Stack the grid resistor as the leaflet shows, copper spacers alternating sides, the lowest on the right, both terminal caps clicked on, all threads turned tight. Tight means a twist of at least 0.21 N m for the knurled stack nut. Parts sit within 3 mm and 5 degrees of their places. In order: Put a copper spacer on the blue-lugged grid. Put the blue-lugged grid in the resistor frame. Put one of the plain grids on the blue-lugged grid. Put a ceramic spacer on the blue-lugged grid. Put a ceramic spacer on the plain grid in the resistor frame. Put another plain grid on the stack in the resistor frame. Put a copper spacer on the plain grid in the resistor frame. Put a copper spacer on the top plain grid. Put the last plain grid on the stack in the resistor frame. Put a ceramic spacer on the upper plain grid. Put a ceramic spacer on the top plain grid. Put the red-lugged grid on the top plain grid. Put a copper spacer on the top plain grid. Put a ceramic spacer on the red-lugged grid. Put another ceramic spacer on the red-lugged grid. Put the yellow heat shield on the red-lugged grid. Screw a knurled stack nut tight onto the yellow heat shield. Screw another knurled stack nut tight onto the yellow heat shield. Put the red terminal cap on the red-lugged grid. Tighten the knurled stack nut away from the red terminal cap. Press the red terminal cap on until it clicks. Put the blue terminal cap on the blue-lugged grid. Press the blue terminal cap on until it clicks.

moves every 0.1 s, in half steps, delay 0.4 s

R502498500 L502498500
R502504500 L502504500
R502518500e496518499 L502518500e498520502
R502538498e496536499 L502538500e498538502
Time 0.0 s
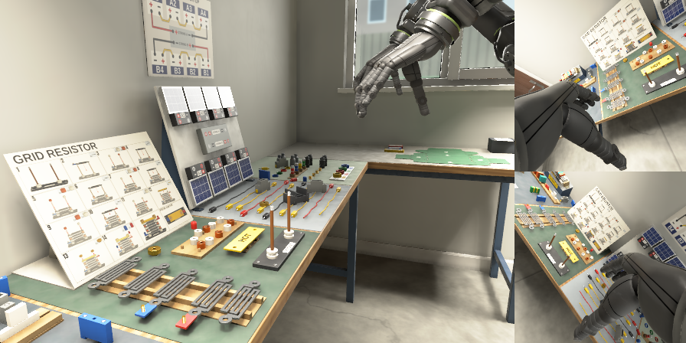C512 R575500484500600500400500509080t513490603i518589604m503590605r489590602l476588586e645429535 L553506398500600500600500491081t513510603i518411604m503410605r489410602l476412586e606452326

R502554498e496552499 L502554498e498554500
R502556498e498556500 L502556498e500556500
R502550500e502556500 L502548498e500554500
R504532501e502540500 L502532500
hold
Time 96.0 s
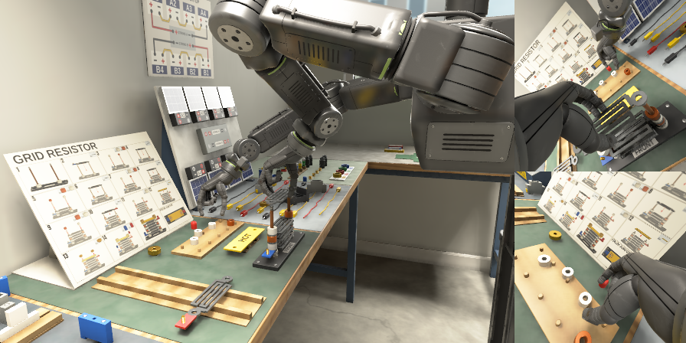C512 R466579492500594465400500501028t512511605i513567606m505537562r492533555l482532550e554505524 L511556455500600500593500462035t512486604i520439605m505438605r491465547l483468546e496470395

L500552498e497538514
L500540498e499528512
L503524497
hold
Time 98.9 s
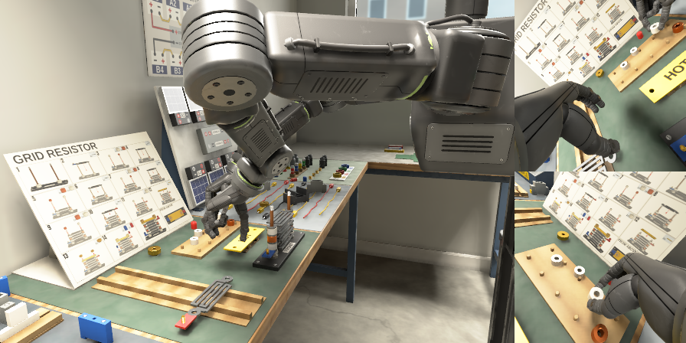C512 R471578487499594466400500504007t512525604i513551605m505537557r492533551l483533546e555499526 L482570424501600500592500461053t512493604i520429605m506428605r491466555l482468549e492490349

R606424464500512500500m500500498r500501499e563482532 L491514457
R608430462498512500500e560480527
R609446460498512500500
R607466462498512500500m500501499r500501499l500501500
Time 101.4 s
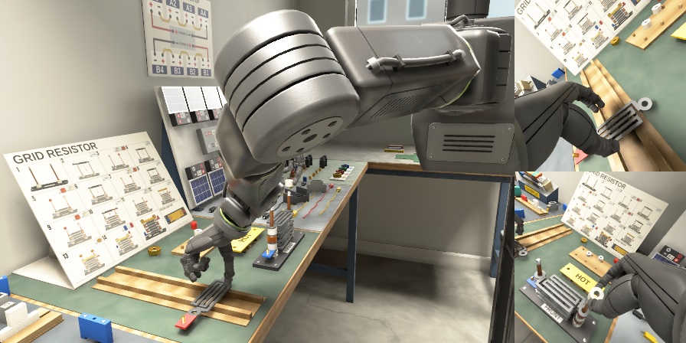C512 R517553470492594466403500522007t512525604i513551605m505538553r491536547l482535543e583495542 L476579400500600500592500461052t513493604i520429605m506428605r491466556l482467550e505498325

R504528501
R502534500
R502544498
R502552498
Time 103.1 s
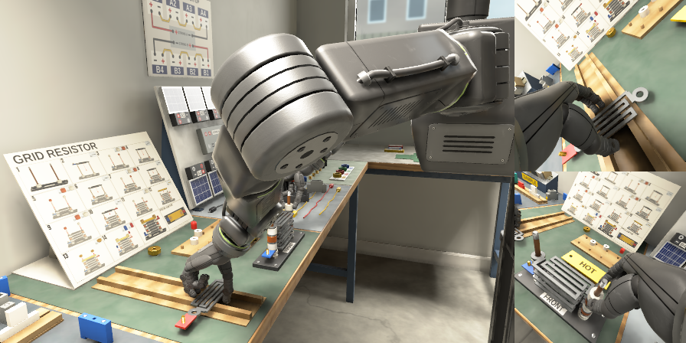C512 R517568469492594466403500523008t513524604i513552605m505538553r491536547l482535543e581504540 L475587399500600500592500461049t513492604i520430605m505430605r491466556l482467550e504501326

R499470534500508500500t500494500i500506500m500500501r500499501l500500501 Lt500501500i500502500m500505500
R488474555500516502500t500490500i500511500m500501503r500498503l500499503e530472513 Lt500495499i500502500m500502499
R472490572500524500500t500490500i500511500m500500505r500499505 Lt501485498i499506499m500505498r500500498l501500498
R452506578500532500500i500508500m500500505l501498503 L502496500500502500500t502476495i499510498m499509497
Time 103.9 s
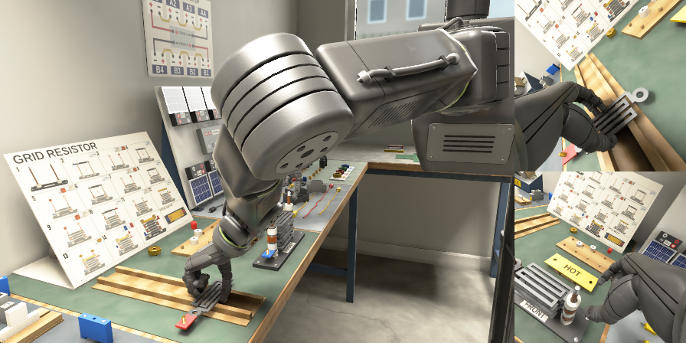C512 R514564478489594467405500532026t512513604i513565606m505538557r491534551l481534546e585500542 L475587399500600500592500461036t513485604i520437605m506437605r491466555l482467549e504501327

R395552543502542502500e421534458 L509440508500576502500r500500498l500500498e531472462
R401548540502538502500m500500501r500500502 L508440510500586502500e528474467
R419540532502532502500 L508440510500590502500r500500498l500500498e520474476
R442530524500524502500 L506440510501590504500e514478485
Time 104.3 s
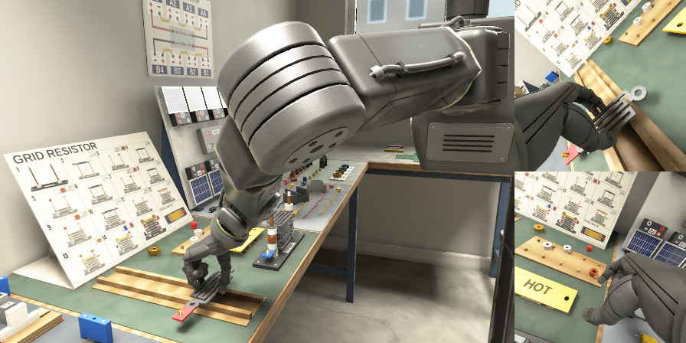C512 R499570489483594470415501552029t512511604i513568605m505537561r491534553l482532548e580502540 L476581399500600500587500451035t513485604i520437605m505437605r492466552l483467547e506500324

R466518513 L508442510501592504500e504482493
R484506507502508500500 L506440511501592504500r500499498l500499499
L508440512502592502500
L509440514502592502500
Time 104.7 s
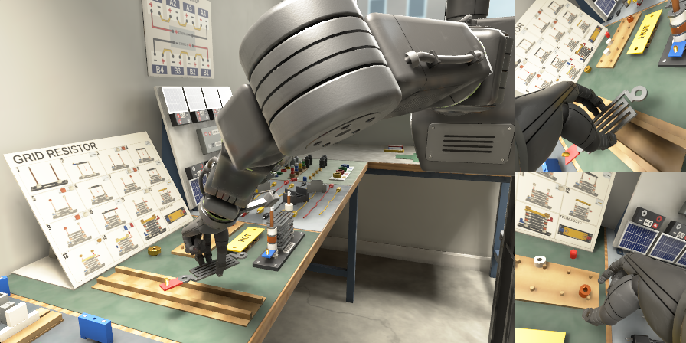C512 R485577495477594474426501567029t512511604i513568605m505537562r491534555l482533550e568507534 L477573400499600499560499420035t513485604i520437605m505437605r492466550l482467545e510495318

R502500500 L511440515502590500500
L512442513500586500500
L510450510500572500500
L509462508500556500500
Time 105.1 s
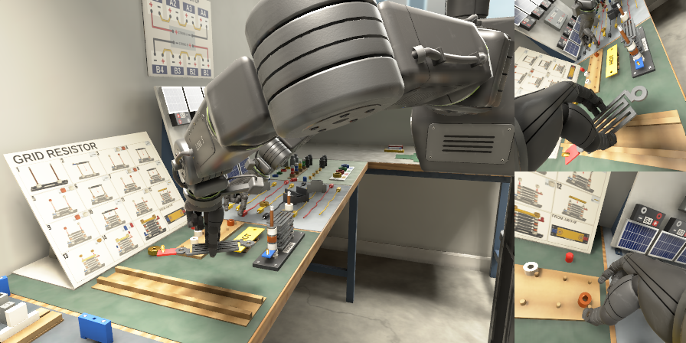C512 R480579496476594476430500572029t512511604i513568605m505537563r491534555l482533550e564509531 L477564402496600499514500401035t513484604i520437605m505437605r492465548l482466543e511493317

L505476505500534500500
hold
hold
hold
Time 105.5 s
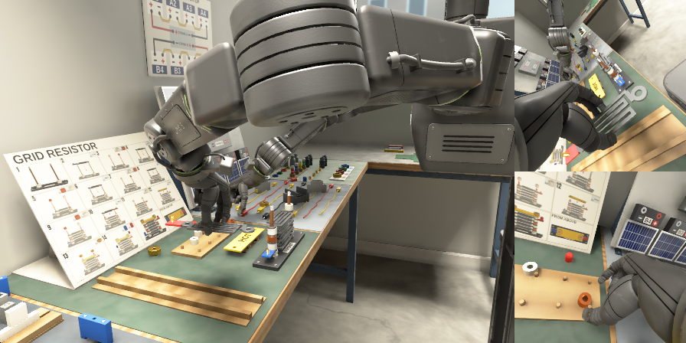C512 R480580496476594476430500572029t512511604i513568605m505537563r491534555l482533550e564509531 L478555404496600502467500406035t513484604i520437605m505437605r492465548l482466543e507492321

hold
Lt501476493r500499499l501501502
hold
Ll501501502
Ll501501501
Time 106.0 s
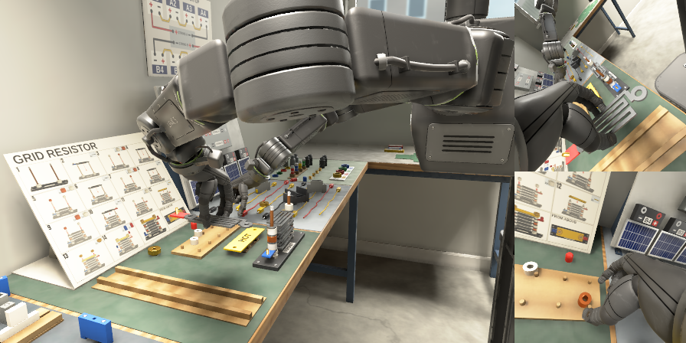C512 R480580496476594476430500572029t512511604i513568605m505537563r491534555l482533550e564509531 L479552404496600502453500412035t513485604i520438605m505437605r492465547l482467544e506491323

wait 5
R498510498t500505500i500495500
R495520495
R491530492t500505500i500495500
R492532490t500504500i500494500
R493528492t500504500i500494500
R497520493t500504500i500494500
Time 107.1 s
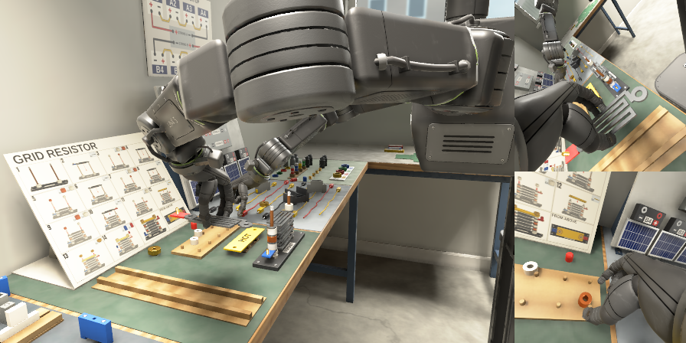C512 R480580496476594476430500572025t513513604i513565606m505537563r491534555l482533550e564509531 L479552404496600502453500412035t512485604i520438605m505437605r492464547l483468545e506491323

R498510498t500504500i500494500
Rt500504500i500494500
Rt500504500i500494500
Rt500505500i501494500
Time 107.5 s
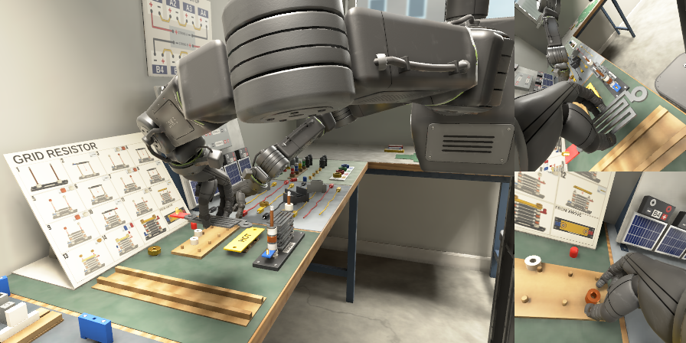C512 R478586495476594476430500572017t513518605i513558606m505537563r491534555l482533550e562512529 L479552404496600502453500412035t512485604i520438605m505437605r492464547l483468545e506491323

Rt500501500i500497500
R504496501t500506498i501493497m500500499r500500499
R504484499t501511497i502488496m500500497r500500497l501500498
R508468493500498502500t501514496i502486495
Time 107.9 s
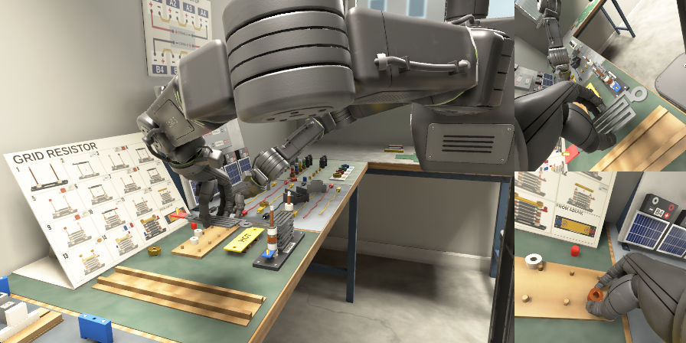C512 R478587495476594476430500572010t513522605i513552606m505537563r491534555l482533550e562513528 L479552404496600502453500412035t512485604i520438605m505437605r492464547l483468545e506491323

R516452473500490502500m500500497
R529442451500484500500t501515496i502486495m500500497r500500498l501500498e502468511
R540432427500476500500r500500498e500462510
R548428412500472500500m500500497r500500498l500500498e500460510
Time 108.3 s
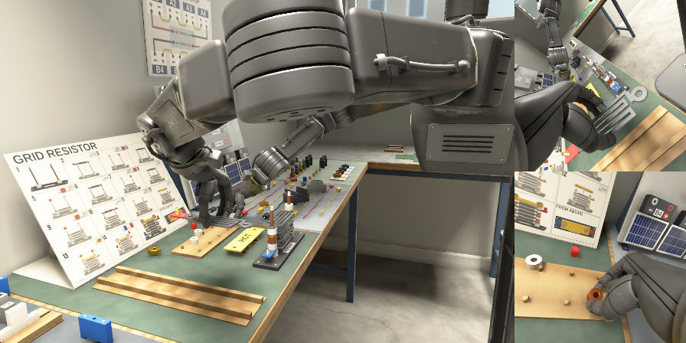C512 R478585495476594476430500572008t513523604i514550606m505537561r491534554l482533549e562513528 L478552404496600502453500412035t512485604i520438605m505437605r492464547l483468545e506491323

R553424405500468500500e497462505
R554422401498466500500m500500498r500500498l500500498e493460503
R555420399498466500500m500500498r500500498
R555420397498466500500
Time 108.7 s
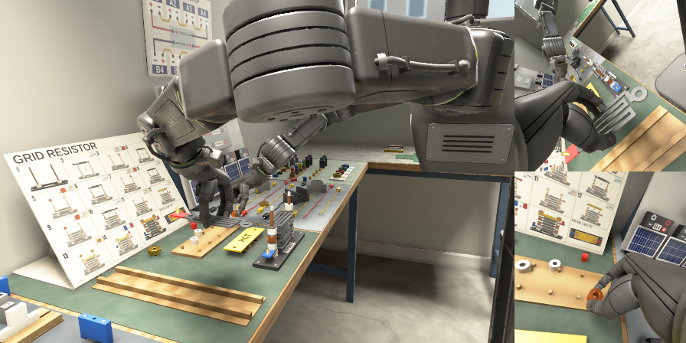C512 R481578488477594474425500566008t513523604i513550606m505537558r492534552l483533547e563509530 L479552404496600502453500412035t512485604i520438605m505437605r492464547l483468545e506491323

R557424398500466500500m500500498r500501498l500501499
R557430396500466500500
R558446394500466500500e465476474
R557466396500468500500e460482469
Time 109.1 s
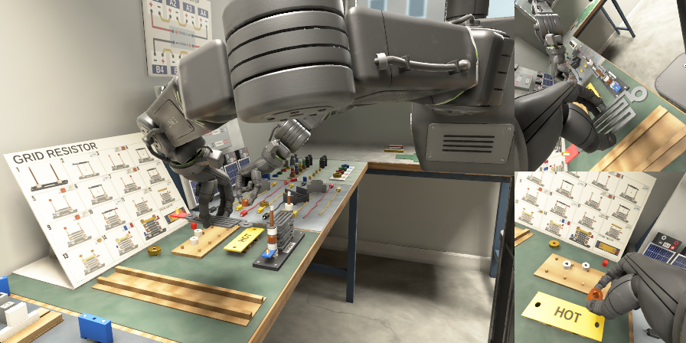C512 R491564470482594470413500550008t513523604i513550606m505537555r492534549l482533545e562503531 L479552404496600502453500412035t512485604i520438605m505437605r492464547l483468545e506491324

R550484413500474498500m500501499r500501499l500501499
R539496435500480498500
R523502462 L504498501
R512502482498494500500
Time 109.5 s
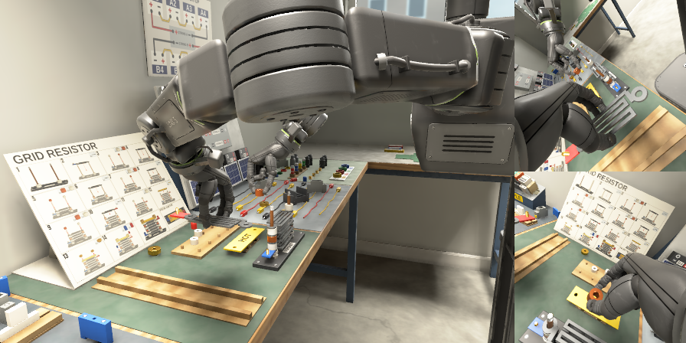C512 R500553453488594468406499533008t513523604i513550606m505537553r492535548l482534544e558498528 L479552404496600502453500412035t512485604i520438605m505437605r492464547l483468545e506491324

hold
hold
hold
R500504500
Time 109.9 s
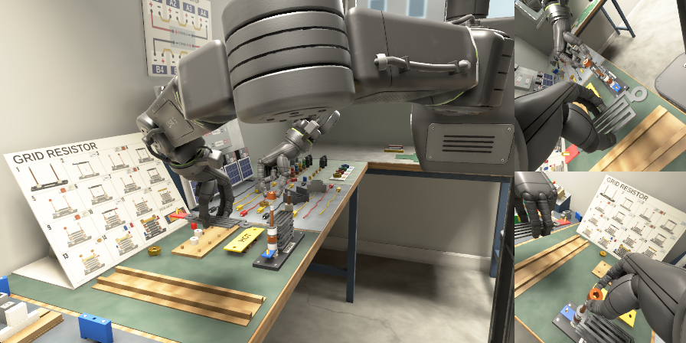C512 R505552442492594467403500523008t513523604i513550606m505538553r492535547l482535543e552497524 L479552404496600502453500412035t512485604i520438605m505437605r492464547l483468545e506491324

R498508498
R498512498
R500512500
R502516500
R504520501
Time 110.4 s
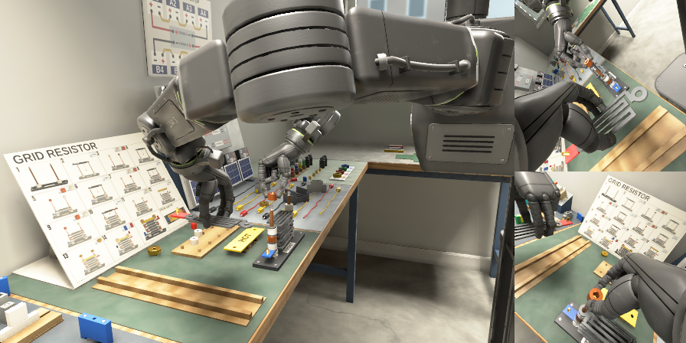C512 R505553442492594466403500523008t513523604i513550606m505538553r492535547l482535543e552497523 L479552404496600502453500412035t512485604i520438605m505437605r492464547l483468545e506491323

R504528501
R502534502
R502544502e501526496
R504552501e499528494
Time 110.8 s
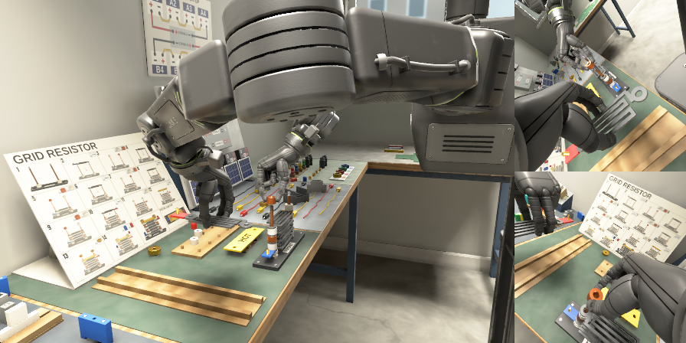C512 R505554442492594466403500522008t513523604i513550606m505538553r492535547l482535543e552499523 L479553404496600502453500412035t512485604i520438605m505437605r492464547l483468545e506491323

R504548501
R502538500
R502522500
hold
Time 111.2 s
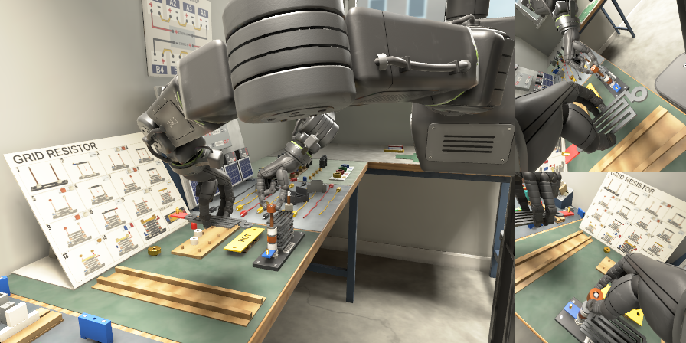C512 R505560442492594466403500523008t513523604i513550606m505538553r492535547l482535543e552503522 L479552404496600502453500412035t512485604i520438605m505437605r492464547l483468545e506491323

hold
hold
Rt501511497i502490496r500501500
R502500500500502500500t500504499i500496499r500501500
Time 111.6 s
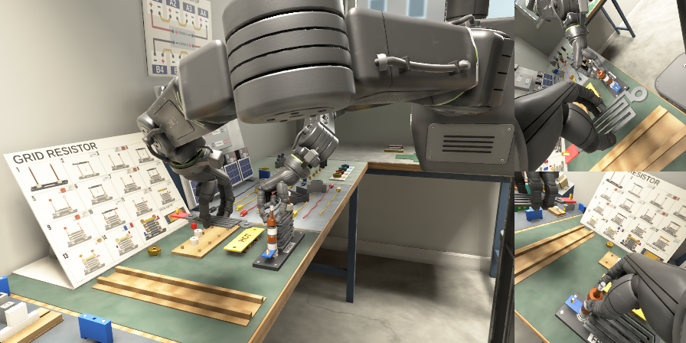C512 R505567442492594466403500523008t513523604i513550606m505538553r492535547l482535543e552507522 L479552404496600502453500412035t512485604i520438605m505437605r492464547l483468545e506491323

Rt500499500i500501500r500499500
R503496503t500499500i500501500r500499500
R505486507t500498500i500502500
R507474516t500498500i500502500
R515466534504498501500t500495500i499507500m500500501r500500501l500500501
R529464555508498500500t500490500i500512500m500497503r500498502l501498502e536460541
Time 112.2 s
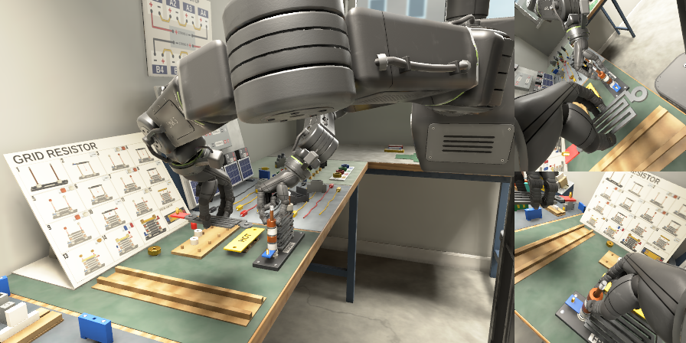C512 R505568442492594466403500523010t513522604i513551606m505538552r492536547l482535543e552507521 L479552404496600502453500412035t512485604i520438605m505437605r492464547l483468545e506491323

R542466581513498497500t500492500i500511500m500499503r500499505l501499504e554452553
R550470601517500496500t500496500m500499506r500499504l500499503e572450563
R549472615520500494500m500500505e588450566
R545472622522500494500t500501500m500500505r500500502l500500501e597452562
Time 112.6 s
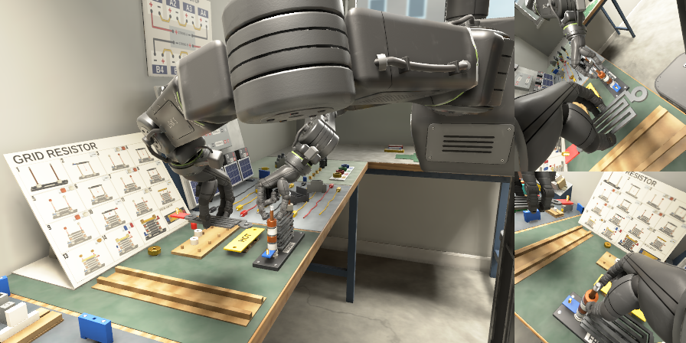C512 R505565444492594467403500523014t513519605i513555606m505538553r492535547l482535543e553505523 L479553404496600502453500412035t512485604i520438605m505437605r492464547l483468545e506491323

R534474628522500494500m500500503l500500501e604452557 Le497502503
R521474629522500494500m500500502r500500502l500500501e602454547
R510476631520500494500r500500503l501500503e600462538 Le499494504
R503476629519500496500e594470529
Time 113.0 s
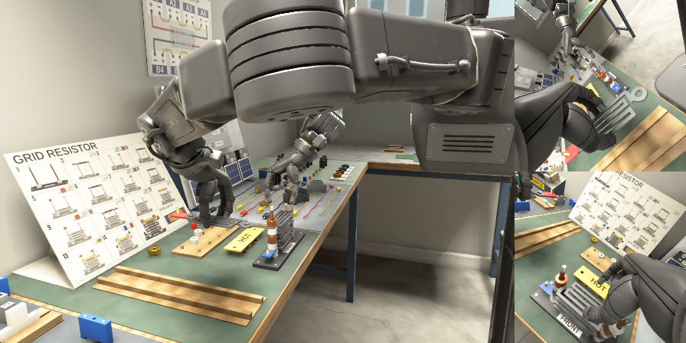C512 R512560458494597475403500523026t512512605i513566606m506536559r492534552l482533547e564498533 L479552404496600502453500412035t512485604i520438605m505437605r492464547l483468545e506491323

R501478627519500496500
R499478618519500496500
R500482596517500496500
R499486571513500497500
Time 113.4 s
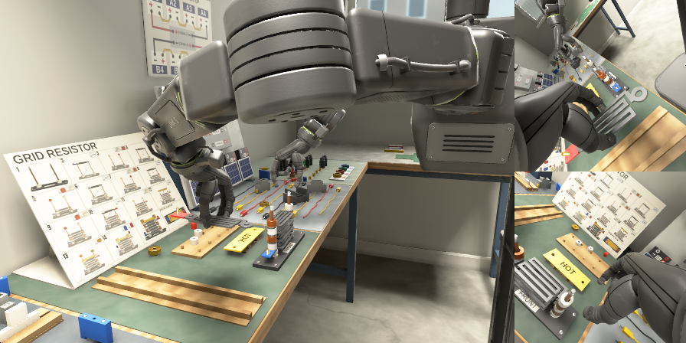C512 R516556477496599485403500522025t513513605i513566606m505536562r492534554l482533548e581490541 L479552404496600502453500412035t512485604i520438605m505437605r492464547l483468545e506491323

R501492541
R502496521
hold
hold
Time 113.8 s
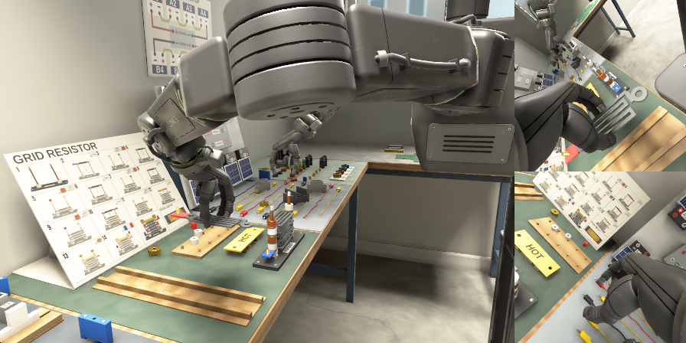C512 R516552500499600496403500522025t513513605i513566606m505536562r492534556l483533550e595487544 L479552404496600502453500412035t512485604i520438605m505437605r492464547l483468545e506491324

hold
L513498517500514500500
L527498537500530500500
L545498567500552500500
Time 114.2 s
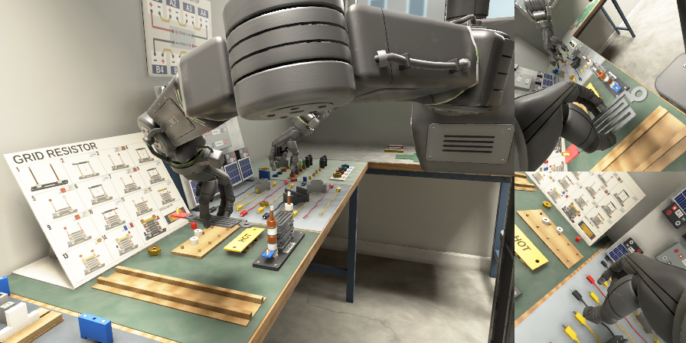C512 R516551505500600499402500522025t513513605i513566606m505536562r492534556l483533550e598487545 L479552404496600502453500412035t512485604i520438605m505437605r492464547l483468545e506491324

L559498588500570500500e443496592
L570500603500582500500e435500619
L575500608500588500500e441498632
Re496494499 L578500611500590500500e447504648
L578500611500590500500e458506657
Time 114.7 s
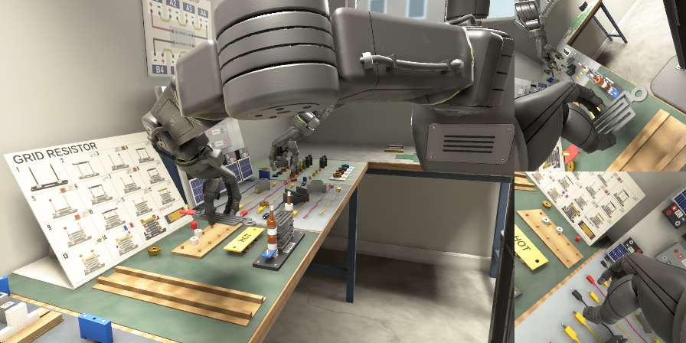C512 R516551505500600500403500522025t513513605i513566606m505536562r492534556l483533550e598487545 L481552408496600502445500417035t512485604i520438605m505437605r492464547l483468545e502491328

L578500613502590500500e471490672
L578504611502590500500e488470688
L575502608502588500500e508454692
L570502601500582500500e526456684
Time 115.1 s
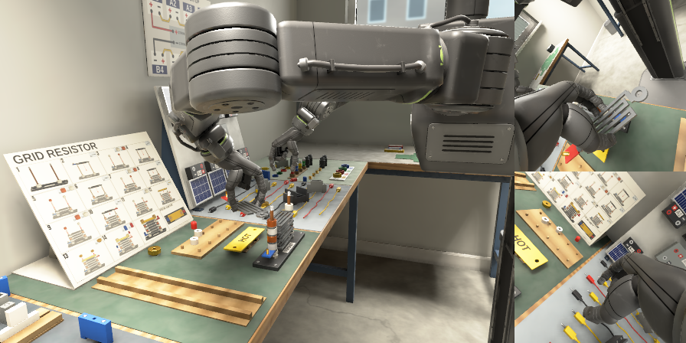C512 R516552505500600500403500522025t513513605i513566606m505536562r492534556l483533550e598487545 L493553426498600504411500455035t512485604i520438605m505437605r492464547l483468545e493491348

L559502584500568500500e534472655
L546502563500552500500e534486618
L527500537502532500500
hold
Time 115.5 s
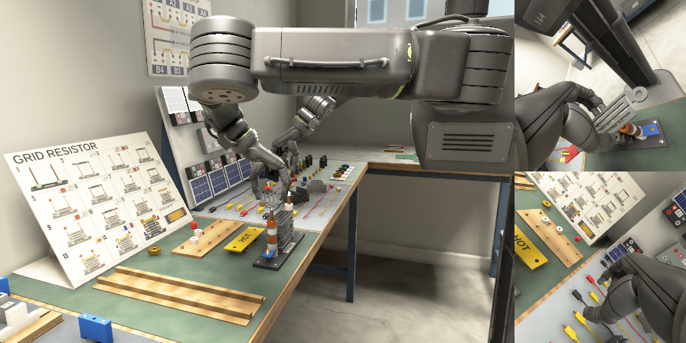C512 R516552505500600500403500522025t513513605i513566606m505536562r492534556l483533550e597486545 L504553443500600504400500499035t512485604i520438605m505437605r492464547l483468545e489487377

hold
L502498498
hold
hold
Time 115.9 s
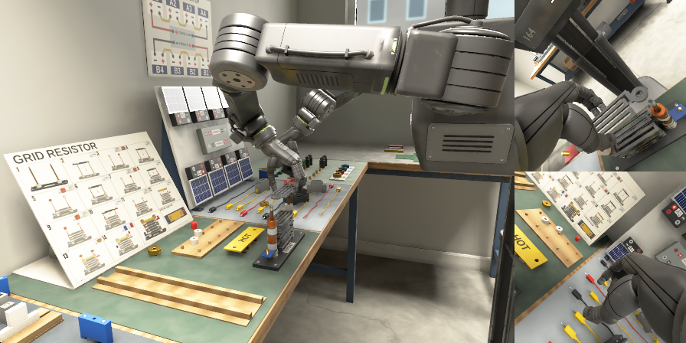C512 R516552506500600499403500522025t513513605i513566606m505536562r492534556l483533550e597486545 L514554457502600504407500537035t512485604i520438605m505437605r492464547l483468545e495483399

L499500496
L495500493502498500500
L490502490
L488502489504496499500
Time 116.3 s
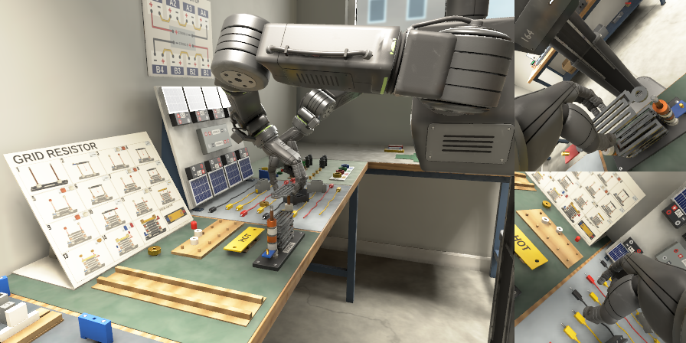C512 R516552505500600499403500522025t513513605i513566606m505536562r492534556l483533550e597486545 L514554458502600504408500540035t512485604i520438605m505437605r492464547l483468545e495483400

L488502489
L490502492504498499500
L493504492
L497506495
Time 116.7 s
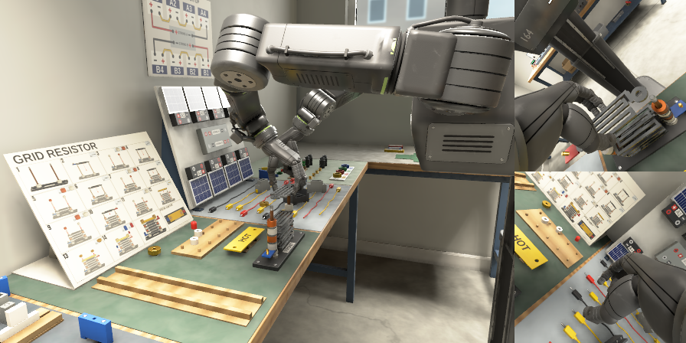C512 R516552505500600499403500522025t513513605i513566606m505536562r492534556l483533550e597486545 L514554458502600505408500539035t512485604i520438605m505437605r492464547l483468545e495483399

L501508496
L500508498
L502508498
L500510498
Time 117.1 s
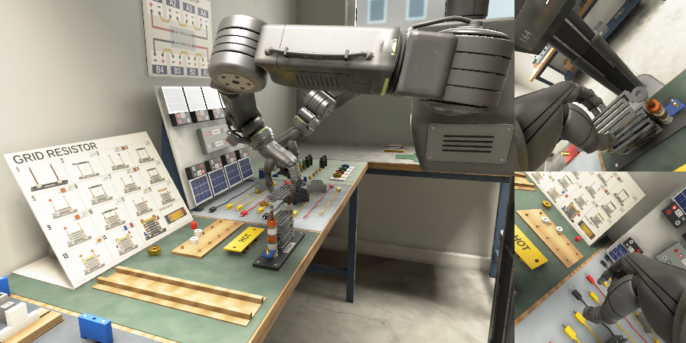C512 R516552505500600499403500522025t513513605i513566606m505536562r492534556l483533550e597486545 L512555456502600507407499538035t512485604i520438605m505437605r492464547l483468545e494484397

L501512496
L501510496
hold
L502502498
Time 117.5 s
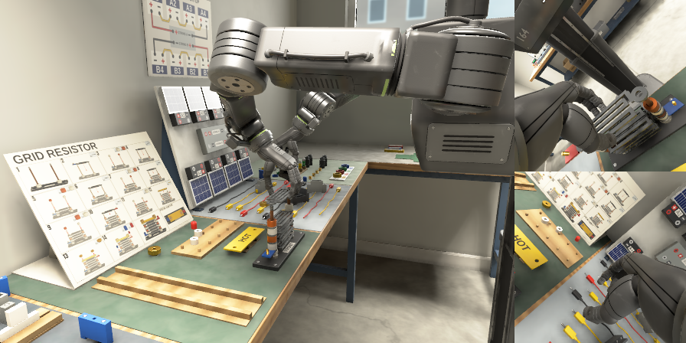C512 R516552505500600499403500522025t513513605i513566606m505536562r492534556l483533550e597486545 L512557456502600507407499538035t512485604i520438605m505437605r492464547l483468545e494485397

hold
hold
hold
hold
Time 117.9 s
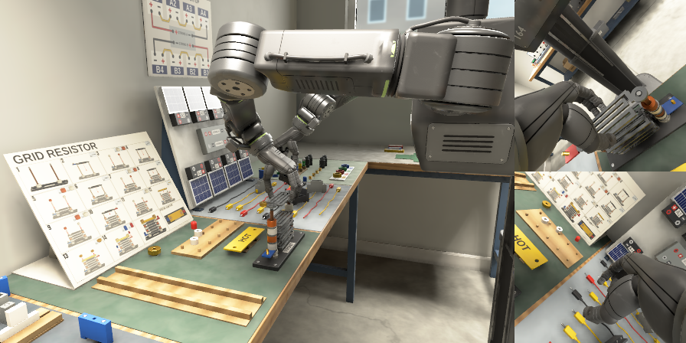C512 R516552505500600499403500522025t513513605i513566606m505536562r492534556l483533550e597486545 L512558456502600507407499538035t512485604i520438605m505437605r492464547l483468545e494486397

hold
L501498496
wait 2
L501514496e501506504
L501528496e502516511
L501538496e502522511
L500536498e502526511
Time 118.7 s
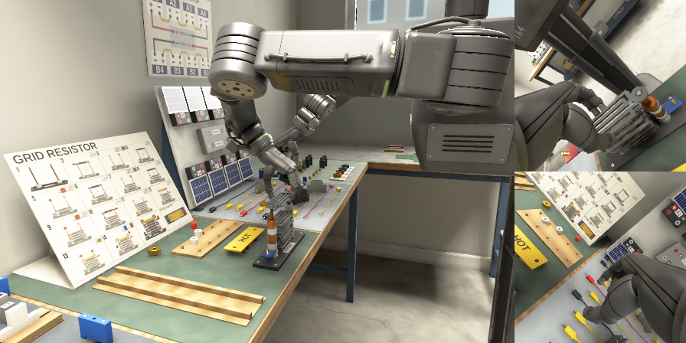C512 R516552505500600499403500522025t513513605i513566606m505536562r492534556l483533550e597486545 L512559456502600507407499538035t512485604i520438605m505437605r492464547l483468545e494486397

L503524497e501518506
Le501508504
L501502496
L500500498
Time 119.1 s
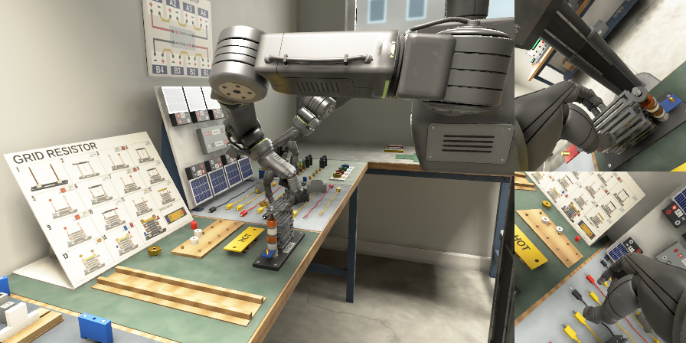C512 R516552505500600499403500522025t513513605i513566606m505536562r492534556l483533550e597487545 L512561456502600507407499538035t512485604i520438605m505437605r492464547l483468545e494488398

L500498498
hold
Rt500498500i500502500 Lt501488498i499506499m500507498
Lt501500500i500501500m500501500
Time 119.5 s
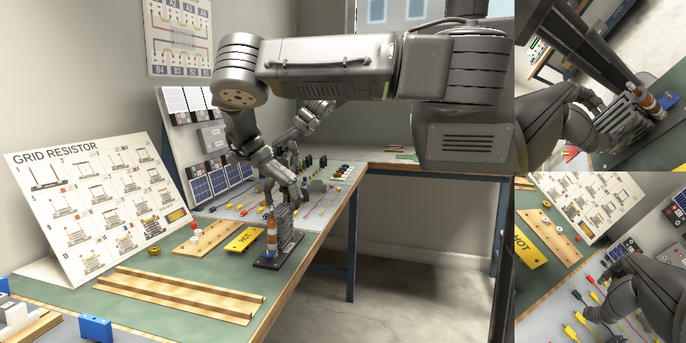C512 R516552505500600499403500522025t513513605i513566606m505536562r492534556l483533550e597486545 L512566456502600507407499538035t512485604i520438605m505437605r492464547l483468545e494490398

R491502492 Lt500501500i500499500m500499500
R478510481496498501500 Lt500501500i500498500m500498500
R454520466491496502500 L499490496500498498500t500501500i500498500m500498500
R431532450487492501500 L497476493500496498500t500502500i500497500m500497500
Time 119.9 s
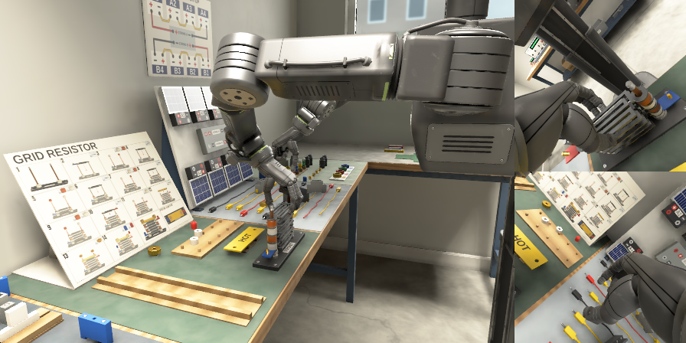C512 R516552505500600499403500522026t512512605i513567606m505536562r492534556l483533550e597487545 L512566456502600507407499538035t512485604i520438605m506437605r492464547l483468545e494490398

R413540438485492501500 L492468490500484500500t500507500i500492500m500493500r500500502l500500501
R401546429485490503500e383516462 L485468484500468500500t500506500i500494500r500501503l500500503
R395548426483490504500e388526457 L478474477500448500500t500504500r500502504l500500502
R394548424483488504500e390530450 L470480469498430500500r500501505e484478425
